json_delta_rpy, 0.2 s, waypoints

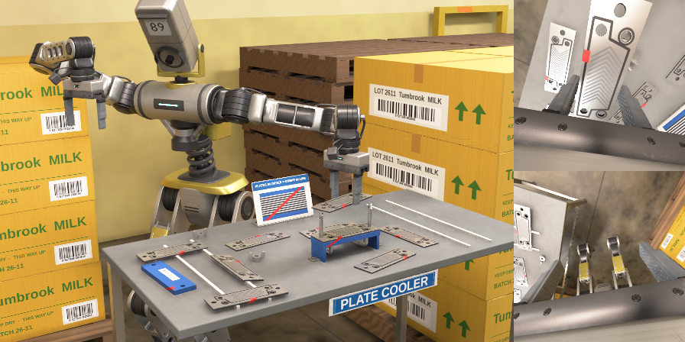R 398 -69 328, 0 0 -100, 0 -100 0, 110. L 214 644 160, 1 0 -100, -22 -97 0, 57. Base. Camera 1738 1299 658, -83 -50 -25, -51 86 -2

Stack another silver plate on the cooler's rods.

{"right": {"position": {"x": -0.1, "y": 0.2, "z": 0.7}}, "left": {"position": {"x": -20.5, "y": 0.8, "z": -3.0}, "rotation": {"roll": -0.2, "pitch": 0.5, "yaw": -13.5}, "grip": 0.35}, "base": {"forward": -0.1, "left": 0.0, "turn_left": 0.0}}
